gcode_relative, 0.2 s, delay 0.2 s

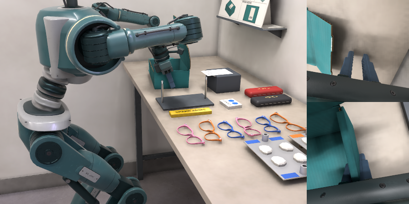R 434 33 18, 31 -11 -94, -31 -95 0, 9. L 556 439 23, 7 -18 -98, 32 94 -15, 20. Base. Camera -207 -1229 484, 37 85 -36, 91 -40 -1

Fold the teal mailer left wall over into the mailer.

T1 G91 G1 X0.0 Y0.0 Z0.0 A0.0 B0.0 C0.0 S4.2
T2 G91 G1 X-3.4 Y-10.4 Z0.3 A-1.0 B0.2 C0.0 S19.9
